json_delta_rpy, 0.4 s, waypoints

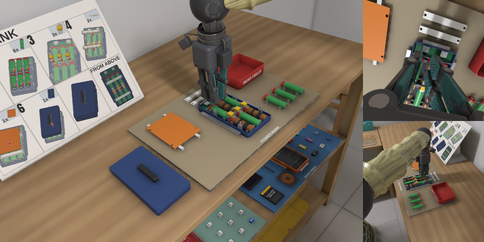R 724 230 68, 1 0 -100, 35 -94 1, 17. Camera 103 533 556, 73 -24 -64, -39 -92 -9

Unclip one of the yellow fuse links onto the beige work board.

{"arm": {"position": {"x": -48.9, "y": -9.0, "z": -3.7}, "rotation": {"roll": -0.1, "pitch": 0.7, "yaw": -0.1}}}
